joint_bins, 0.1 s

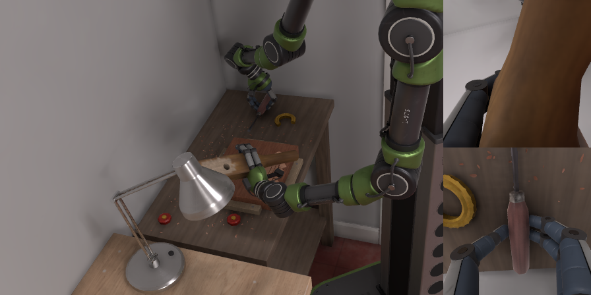R joints 75 22 47 -24 -100 -33, 141 -651 31, -2 -3 -100, 78 -63 0, 22, tips 0 -17 144, 12 22 146, -12 21 146. L joints -42 -2 68 95 -34 -122, 351 -226 220, 5 -93 37, 26 -35 -90, 0, tips 0 0 142, 12 -2 144, -12 -8 142. Torso joints 827. Base. Camera 631 1034 1275, -14 -77 -63, -94 30 -16

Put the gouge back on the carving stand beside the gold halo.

128 129 126 128 129 128 14 128 128 128 128 128 128 128 128 128 128 128 128 128 128 128 0 128 128 128 128 128 128 128 128 128 128 128 128 128
